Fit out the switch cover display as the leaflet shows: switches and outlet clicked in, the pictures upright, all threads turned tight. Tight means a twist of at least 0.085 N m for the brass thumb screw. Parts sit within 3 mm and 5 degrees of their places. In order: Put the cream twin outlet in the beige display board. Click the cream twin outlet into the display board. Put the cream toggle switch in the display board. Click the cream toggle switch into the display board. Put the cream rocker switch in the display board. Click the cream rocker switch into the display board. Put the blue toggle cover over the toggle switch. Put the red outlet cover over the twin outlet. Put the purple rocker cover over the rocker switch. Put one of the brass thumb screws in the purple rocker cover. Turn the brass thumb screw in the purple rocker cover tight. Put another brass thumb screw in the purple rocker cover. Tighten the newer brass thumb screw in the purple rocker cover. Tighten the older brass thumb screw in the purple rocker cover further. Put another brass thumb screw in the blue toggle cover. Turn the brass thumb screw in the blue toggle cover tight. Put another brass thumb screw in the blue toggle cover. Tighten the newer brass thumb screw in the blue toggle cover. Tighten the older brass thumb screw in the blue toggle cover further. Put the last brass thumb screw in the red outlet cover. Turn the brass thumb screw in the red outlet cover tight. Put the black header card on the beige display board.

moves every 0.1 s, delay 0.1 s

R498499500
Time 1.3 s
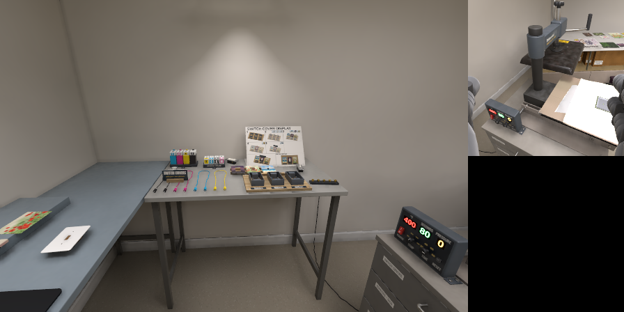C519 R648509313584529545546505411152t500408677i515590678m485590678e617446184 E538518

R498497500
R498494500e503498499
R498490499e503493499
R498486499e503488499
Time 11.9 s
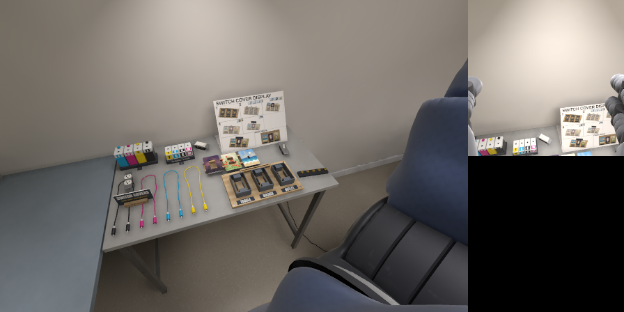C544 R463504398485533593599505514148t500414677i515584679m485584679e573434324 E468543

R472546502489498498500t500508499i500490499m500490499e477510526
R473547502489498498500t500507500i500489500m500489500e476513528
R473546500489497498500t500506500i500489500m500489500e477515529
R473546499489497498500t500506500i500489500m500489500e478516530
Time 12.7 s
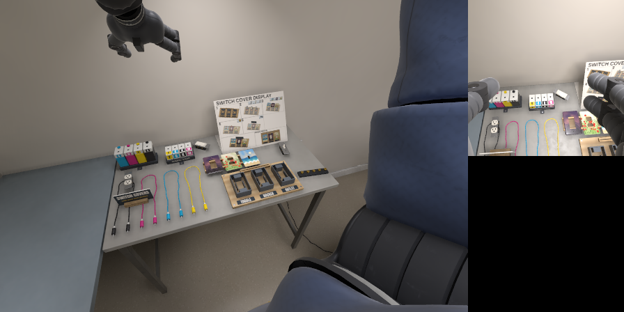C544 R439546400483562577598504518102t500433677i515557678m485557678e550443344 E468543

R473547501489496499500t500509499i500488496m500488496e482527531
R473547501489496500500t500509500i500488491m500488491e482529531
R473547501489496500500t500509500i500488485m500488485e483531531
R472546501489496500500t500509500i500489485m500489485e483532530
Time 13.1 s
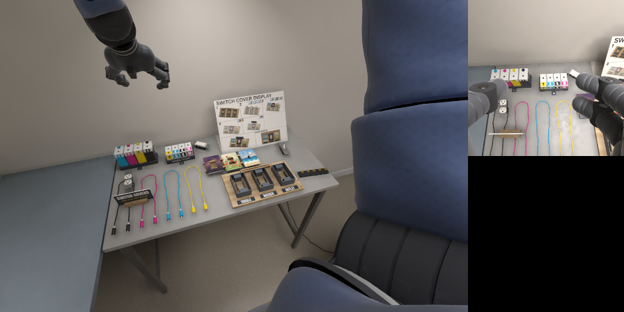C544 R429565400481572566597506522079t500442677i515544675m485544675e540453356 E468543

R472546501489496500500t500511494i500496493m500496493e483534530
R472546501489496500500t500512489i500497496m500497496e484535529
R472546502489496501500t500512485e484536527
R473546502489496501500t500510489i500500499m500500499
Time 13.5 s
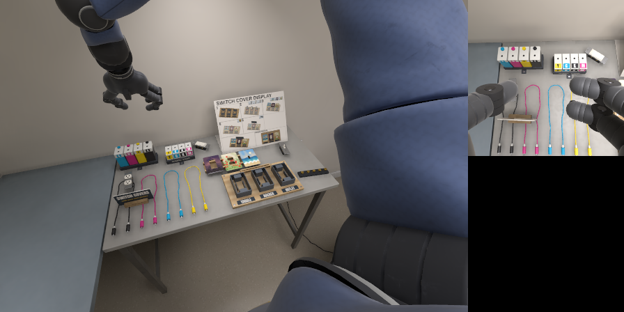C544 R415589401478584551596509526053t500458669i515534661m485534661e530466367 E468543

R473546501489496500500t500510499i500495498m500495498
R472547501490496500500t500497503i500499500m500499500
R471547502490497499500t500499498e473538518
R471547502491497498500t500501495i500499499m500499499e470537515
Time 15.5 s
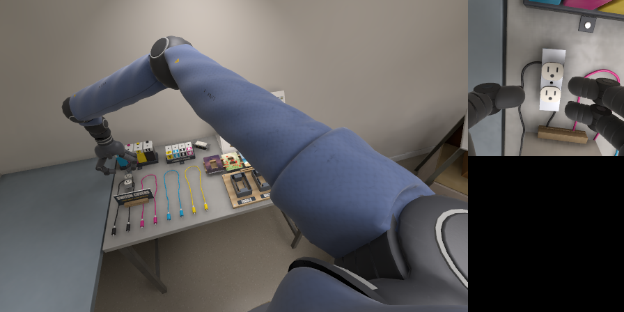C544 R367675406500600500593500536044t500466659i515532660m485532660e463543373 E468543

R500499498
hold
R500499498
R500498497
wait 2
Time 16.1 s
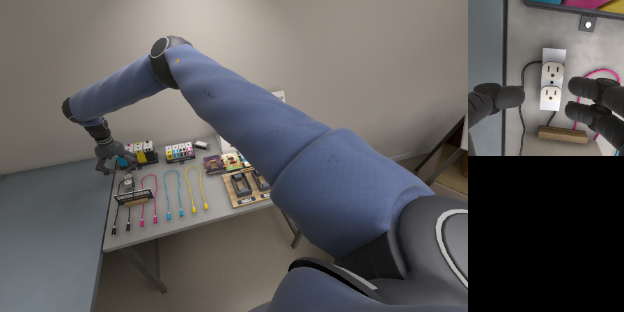C544 R367675405500600500593500536044t500466659i515532660m485532660e464543373 E468543

hold
R503506498
R505514497
R507520496
R507520496
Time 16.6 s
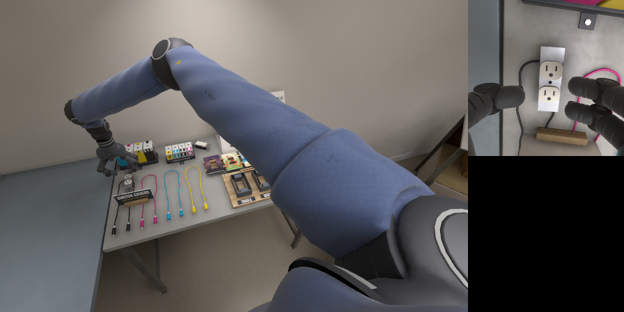C544 R368679405500600500593500536044t500466659i515532660m485532660e464545374 E468543

R505518497
R502515498
R501512498
R500510498
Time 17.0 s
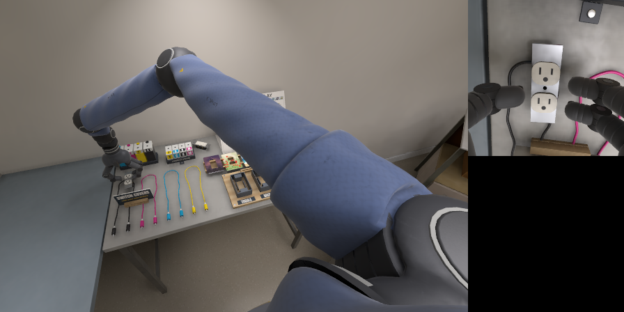C544 R370687404500600500593500536044t500466659i515532660m485532660e465550374 E468543

R500505499
R500501499
hold
hold
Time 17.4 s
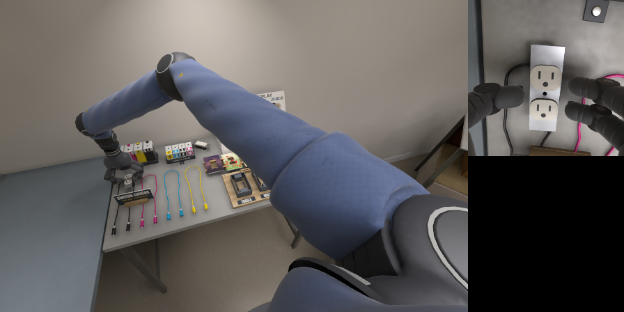C544 R370690404500600500593500536044t500466659i515532660m485532660e464552374 E468543

Rt500510500i500492500m500492500
Rt500513500i500488500m500488500
Ri500488500m500488500
Rt500500499i500500499m500500499
Rt500500498i500501499m500501499
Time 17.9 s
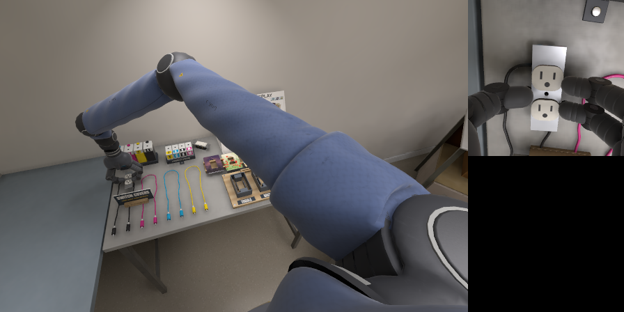C544 R370690404500600500593500536027t500475660i515525661m485525661e464552374 E468543

Rm500501498
Rt500503499i500498499m500498499
hold
Rt500503499i500497499m500497499
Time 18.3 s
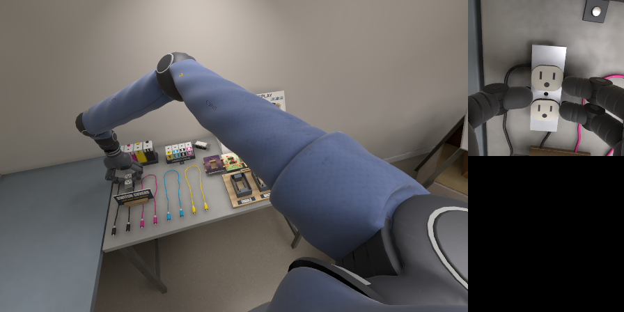C544 R370690404500600500593500536028t500475658i515526660m485526659e464552374 E468543

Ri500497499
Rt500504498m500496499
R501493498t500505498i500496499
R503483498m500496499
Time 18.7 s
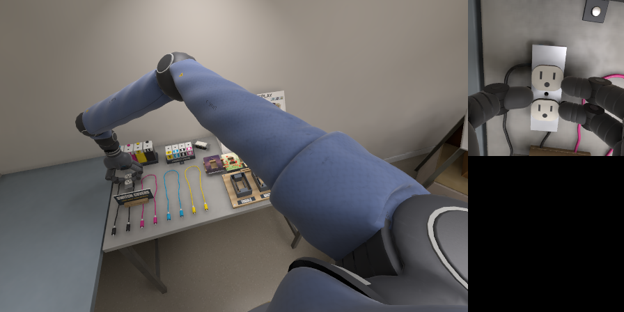C544 R370690404500600500593500536027t500475658i515525659m485525659e464552374 E468543

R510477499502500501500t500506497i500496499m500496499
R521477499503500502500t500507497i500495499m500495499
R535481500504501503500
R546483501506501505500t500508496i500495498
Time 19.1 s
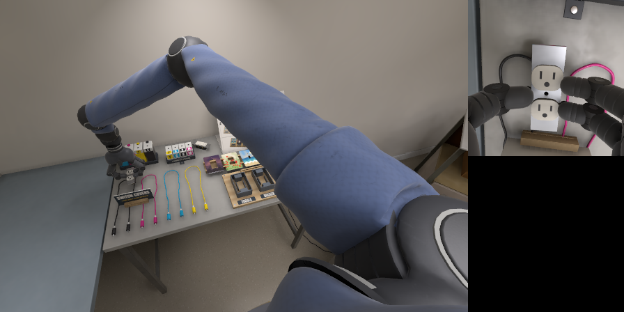C544 R377682404498600504593501536026t500475659i515524660m485524660e472545379 E468543

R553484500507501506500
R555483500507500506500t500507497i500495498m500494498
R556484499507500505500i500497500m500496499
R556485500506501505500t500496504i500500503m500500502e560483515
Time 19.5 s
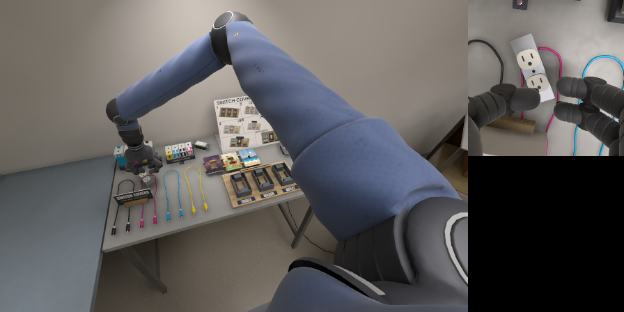C544 R399675405489598515593505536014t500483655i515519658m485519658e498534390 E468543

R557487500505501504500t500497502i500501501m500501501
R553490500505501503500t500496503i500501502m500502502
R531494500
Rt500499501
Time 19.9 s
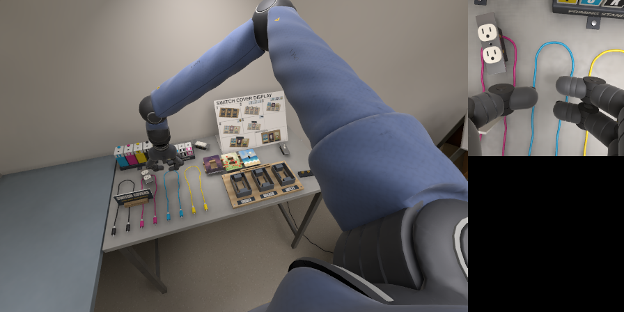C544 R422671406483596523593508535017t500480658i515520660m485519660e524527396 E468543

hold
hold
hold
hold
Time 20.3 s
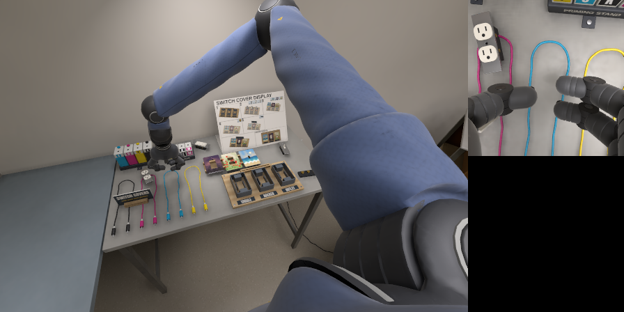C544 R422671406483596523593508535018t500479659i515520660m485520660e526527396 E468543

R498493498499499499500e501504501
R494489498498498498500t500496500i500504500m500504500e499505501
R488491500497498498500t500487501i500512500m500512500
R483496502496497497500i500512500m500512500
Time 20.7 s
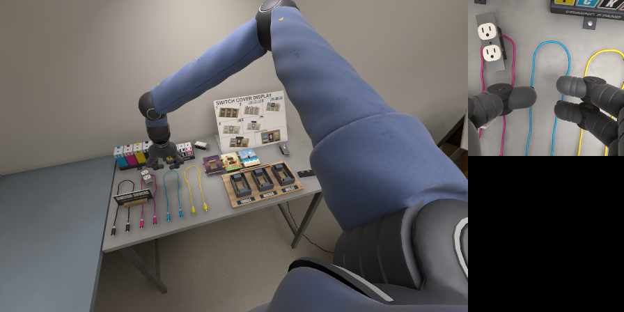C544 R420668406484597520593507536022t500477659i515521661m485521660e526527396 E468543

R474498504495495496500
R466498506495492496500t500497500
R461500506497491496500t500499499
R460503506498491497500
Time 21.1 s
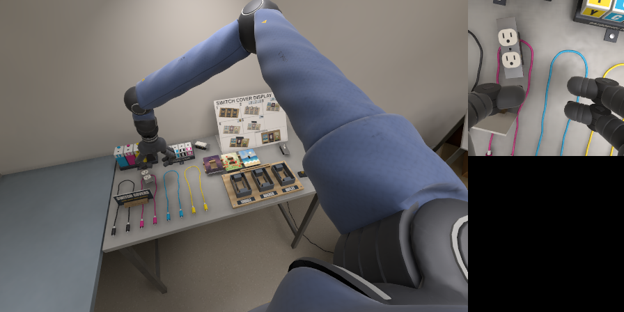C544 R408668408488599512590505544043t500466659i515532661m485532660e515528394 E468543

R463508505497492496500
R469513505496493494500
R476516503495495494500
R482515502495496495500
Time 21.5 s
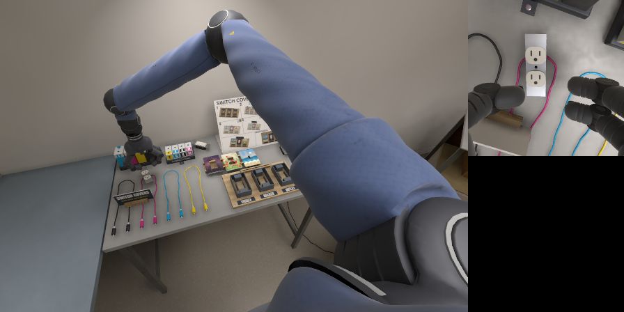C544 R394673411495600505584501554043t500466659i515532661m485532660e496533389 E468543

R489516501497497497500
R493516500499499498500
R497509499500500499500
R499502498
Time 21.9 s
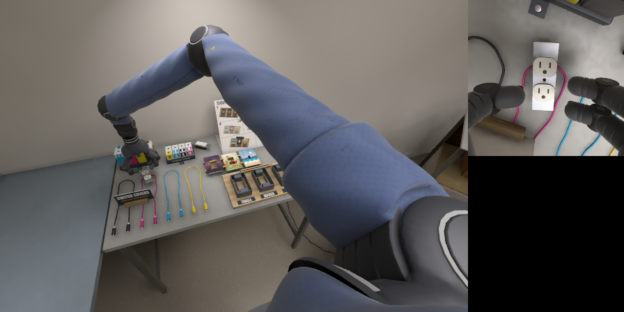C544 R390680412500600500582500557043t500466659i515532661m485532660e484540385 E468543

hold
hold
hold
hold
R499507499e497514500
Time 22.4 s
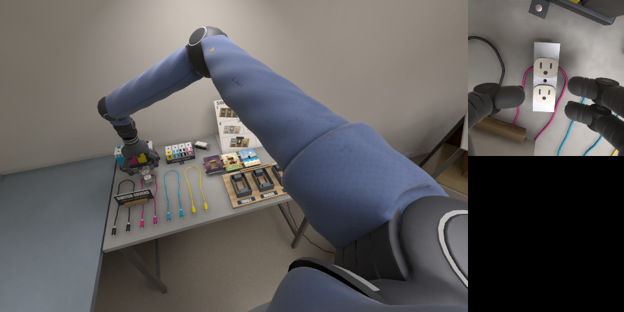C544 R390680412500600500582500557043t500466659i515532661m485532660e483541385 E468543

R499515498500499500500e497524501
R500517498e496524500
R501515499e496520499
R500513498500500500500e495517498
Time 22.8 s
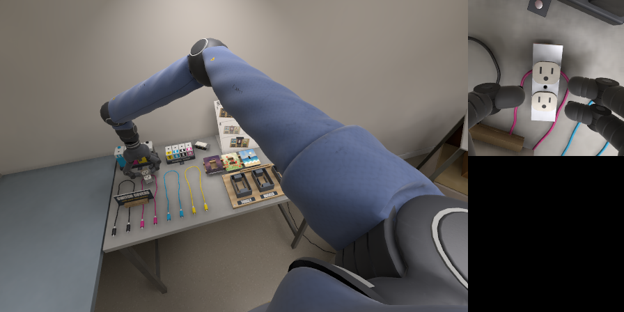C544 R390687412500600500582500557043t500466659i515532661m485532660e483547385 E468543

R500511498e494514497
R500504499
R500500499
hold
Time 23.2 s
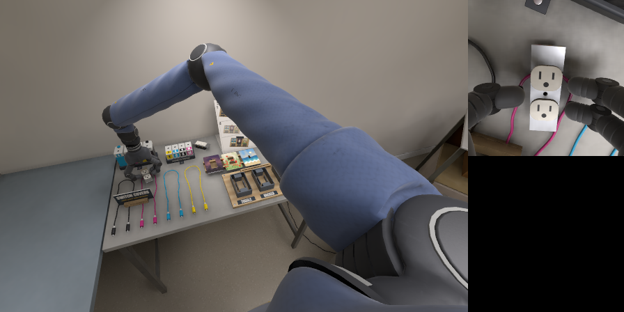C544 R390690412500600500582500557043t500466659i515532661m485532660e483550385 E468543

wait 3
R500498499
R500497499
hold
hold
R500499499
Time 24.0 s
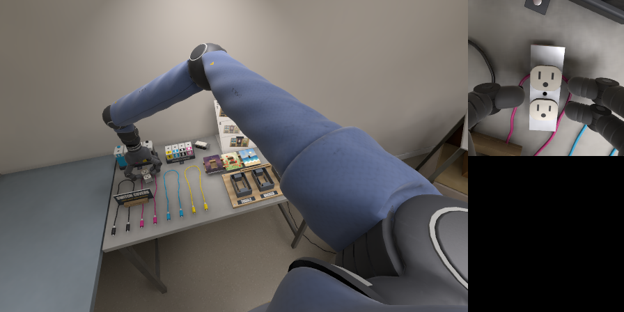C544 R390690412500600500582500557043t500466659i515532661m485532660e483550385 E468543

hold
Rt500510500i500491500m500491500
Rt500513500i500488500m500488500
Rt500505500i500496500m500496500
Rt500500499i500500499m500500499
Rt500501498i500500498m500501498
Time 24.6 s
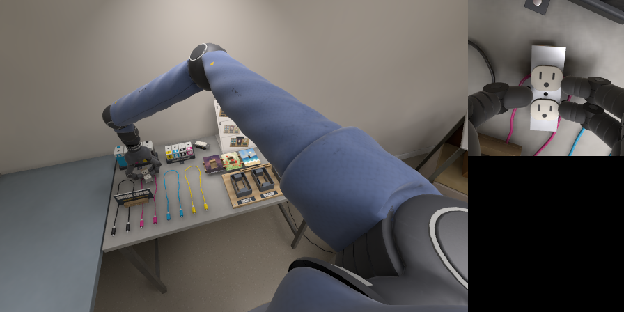C544 R390690412500600500582500557029t500474659i515525661m485525661e483550385 E468543

Rt500503498i500497498m500498498
Rm500497499
Rt500504499i500496499m500497500
Rm500497500
Rt500505498i500496499m500496499
Rt500506498i500495499m500495499
R501493499i500495498
R503482498t500507497i500494498m500495498
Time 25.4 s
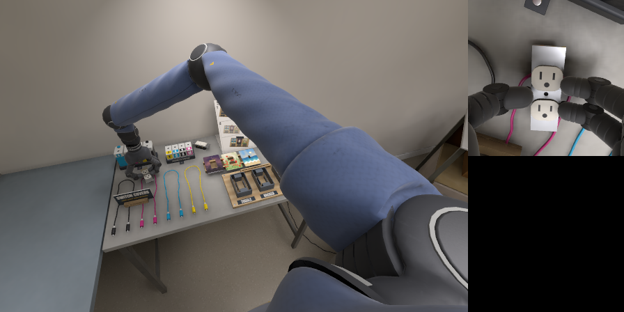C544 R390690412500600500582500557027t500475658i515524660m485524659e483550385 E468543

R511475498502501501500t500508496m500495498
R523477498504501503500
R537480498506502504500
R548482498507503505500
